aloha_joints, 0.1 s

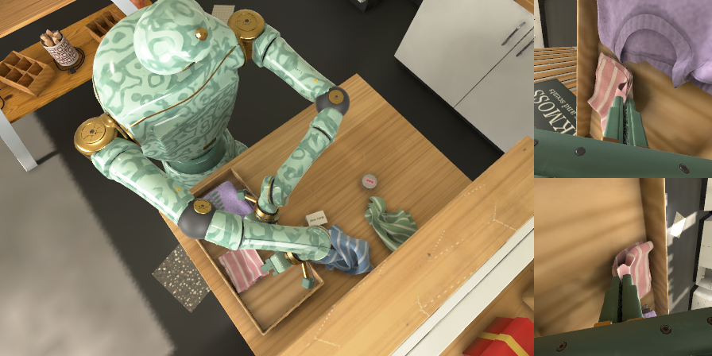R joints 109 -3 -123 45 -129 134 4, 600 -152 64, -25 -58 -78, -9 -78 61, 2. L joints 99 11 -98 94 -114 49 -111, 512 -136 62, 11 -62 -78, 10 78 -61, 3. Torso joints 179. Base. Camera 657 -196 1011, -25 24 -94, 70 71 -1
[1.727, 0.191, -1.703, 1.633, -1.994, 0.863, -1.944, 0.02, 1.906, -0.060, -2.141, 0.784, -2.243, 2.332, 0.070, 0.02, 0.179, 0.000, 0.000, 0.000]

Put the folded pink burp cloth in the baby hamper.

[1.708, 0.226, -1.712, 1.650, -1.993, 0.844, -1.960, 0.00, 1.869, -0.116, -2.154, 0.698, -2.246, 2.328, 0.054, 0.01, 0.179, 0.000, 0.000, 0.000]
